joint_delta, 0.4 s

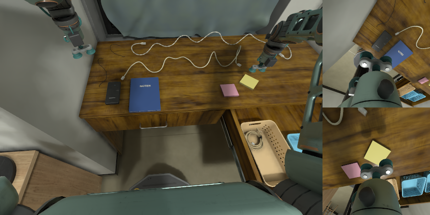R joints 121 22 -14 66 -1 -53 -24, 620 -513 860, -1 0 -100, -1 -100 0, 40. L joints 144 6 13 87 23 -56 12, 596 244 1016, 0 0 -100, 42 -91 0, 40. Torso joints 585. Camera 118 -5 1372, 53 -4 -85, -7 -100 0

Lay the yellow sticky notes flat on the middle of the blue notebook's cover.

R471506509489497516502500 L499499500498500499500500
